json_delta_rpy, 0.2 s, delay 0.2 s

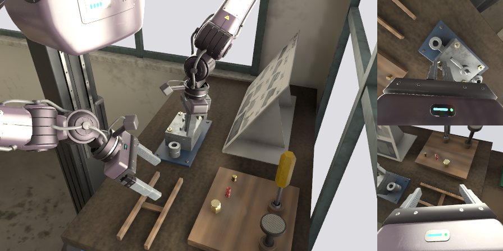R 328 -111 937, 52 44 -73, 64 -77 0, 98. L 264 120 900, -9 -11 -99, -77 63 0, 12. Base. Camera 686 -482 1463, -46 66 -60, 82 58 0

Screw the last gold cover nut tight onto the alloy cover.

{"left": {"grip": 0.25}}
